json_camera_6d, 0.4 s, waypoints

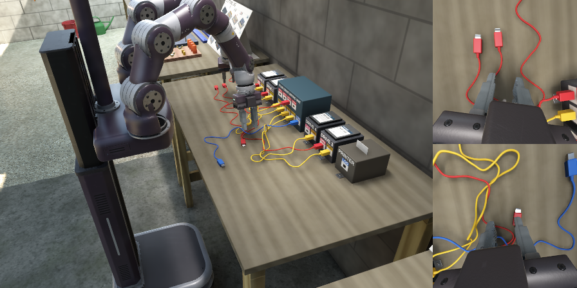R 123 -69 1277, 13 93 33, -94 22 -25, 32. L 61 -313 1661, 5 57 82, 100 -4 -3, 32. Base. Camera 732, -6 -83 -55
{"right": {"position": [0.123, -0.069, 1.277], "rotation": [0.310, 0.279, -0.909, -0.942, 0.222, -0.253], "gripper": 0.032}, "left": {"position": [0.061, -0.313, 1.661], "rotation": [-0.017, -0.822, 0.570, 0.998, -0.045, -0.034], "gripper": 0.032}, "base": [0.000, 0.000, 0.000]}

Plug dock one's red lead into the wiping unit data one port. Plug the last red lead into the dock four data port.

{"right": {"position": [0.089, -0.060, 1.294], "rotation": [0.034, 0.189, -0.981, -0.997, 0.074, -0.020], "gripper": 0.032}, "left": {"position": [0.032, -0.340, 1.728], "rotation": [-0.252, -0.795, 0.552, 0.967, -0.182, 0.180], "gripper": 0.032}, "base": [0.000, 0.000, 0.000]}
